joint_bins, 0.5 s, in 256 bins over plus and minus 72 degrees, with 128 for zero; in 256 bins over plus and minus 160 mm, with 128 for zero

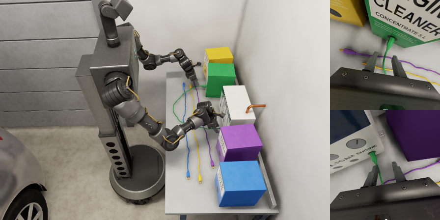R joints 30 9 -36 83 -38 -81 84, 602 -130 92, 45 -9 -89, -22 -97 -1, 40. L joints 14 24 -4 97 -69 -66 79, 540 329 90, 47 -1 -88, 3 -100 2, 40. Torso joints 937. Base. Camera 277 -959 1234, 0 66 -75, 100 -5 -4

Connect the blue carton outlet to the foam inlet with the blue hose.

108 137 137 152 146 106 150 93 114 116 139 142 134 99 158 92 128 128 128 128
